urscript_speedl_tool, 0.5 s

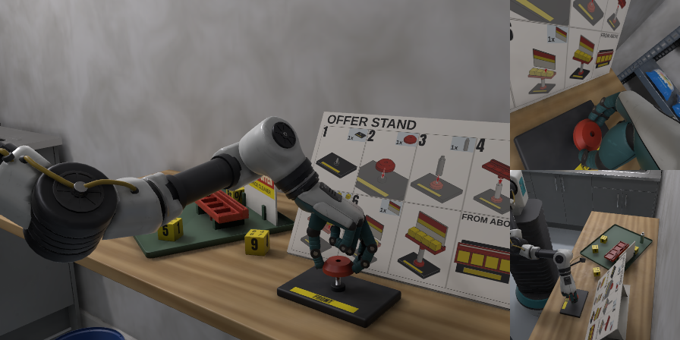R 123 358 787, 0 100 0, 98 0 -19, 44, tips 16 15 125, 24 75 126, 6 73 125, -10 43 56, -22 42 51. Base. Camera 424, -1 25 97, 100 4 0

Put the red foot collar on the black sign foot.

speedl(in_tool([0.001, 0.000, 0.011, 0.00, 0.00, 0.02]), a=5)
rq_move(176)
set_thumb([0.000, 0.000, 0.000])
set_index([0.000, 0.000, 0.000])
set_middle([0.000, 0.000, 0.000])
set_ring([0.000, 0.000, 0.000])
set_little([0.000, 0.000, 0.000])
set_base([0.000, 0.000, 0.000])
